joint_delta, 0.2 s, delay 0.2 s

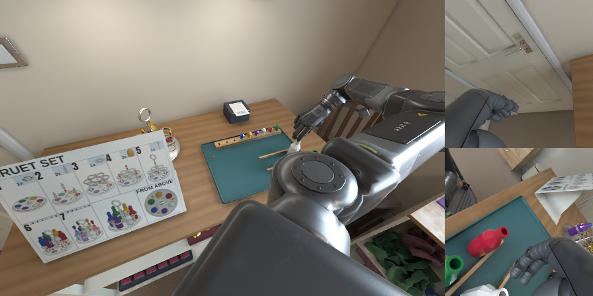R joints 83 120 -102 67 138 -90 -133, 78 -676 135, 18 -5 -98, 35 94 1, 33, tips 15 23 125, 24 70 125, 7 71 125, -10 40 66, -21 39 59. L joints 97 29 -46 78 56 -108 33, 564 209 459, 0 0 -100, -100 0 0, 96, tips 15 12 123, 21 -106 124, 4 -106 125, -13 -107 122, -28 -104 102. Torso joints 312. Base. Head -54 46. Camera 50 -68 603, 39 -56 -73, -81 -59 2

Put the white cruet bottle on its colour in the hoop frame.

R499499499497498501498501t500500500i500500500m500500500r500500500l500500499 B500500500
